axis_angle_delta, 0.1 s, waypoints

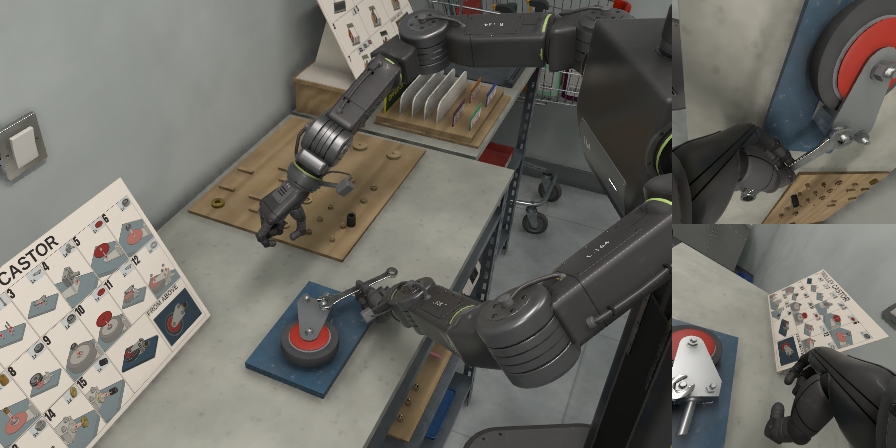R 625 -82 141, 0 0 -100, 90 43 0, 15, tips 14 20 91, 14 59 91, 5 36 62, -9 34 56, -18 33 50. L 488 -43 65, 50 -87 0, 14 8 99, 2, tips 12 -35 104, 20 -48 106, 6 -52 105, -8 -34 55, -18 -33 50. Base. Camera 580 904 938, -4 -79 -61, -100 5 0

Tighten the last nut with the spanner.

right position: 0.0 0.0 0.0; rotation: -0.01 0.54 -0.84 0.4; gripper: 1.6; thumb: -0.1 0.0 0.0; index: 0.0 0.0 0.0; middle: 0.0 0.0 -0.1; ring: 0.0 0.0 0.0; little: 0.0 0.0 0.0
left position: 0.0 0.0 0.0; gripper: 0.0; thumb: 0.1 -0.8 -0.4; index: -0.1 0.8 -0.3; middle: -0.1 0.4 -0.3; ring: 0.0 0.0 -0.2; little: 0.0 0.0 -0.2
base: 0.0 0.0 0.0
